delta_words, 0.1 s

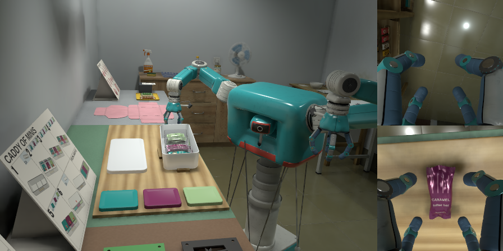R -59 498 1614, 0 100 0, -61 0 -79, 81, tips 0 -48 123, 47 0 123, 0 47 123, -47 0 123. L 441 333 864, 0 100 0, 36 0 93, 57, tips 0 35 123, 35 0 123, 0 -35 123, -35 0 123. Base. Camera 1323, 2 30 95, 100 -5 0

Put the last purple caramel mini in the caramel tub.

R left 4 down 15 near 1 tipaway 0 open 1t500500500i500500500m500500500r500500500 L right 0 close 1t500499500i500500500m500500501r500500500 B500500500
